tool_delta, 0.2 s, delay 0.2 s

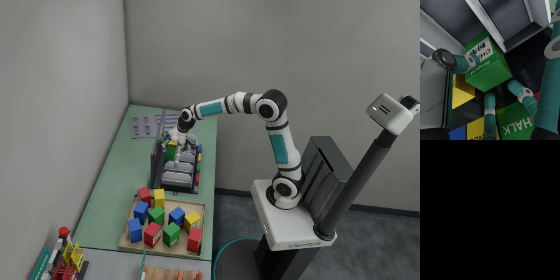R -57 1069 1134, -30 95 1, -95 -30 4, 57, tips 0 -37 147, 107 -35 134, 22 29 147, -22 29 147, -104 -34 136. Base. Camera 1228, 9 65 75, 99 -13 0

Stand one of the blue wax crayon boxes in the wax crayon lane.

R500503493499500500499t500500499i505498495m499500500r500499500l492497493
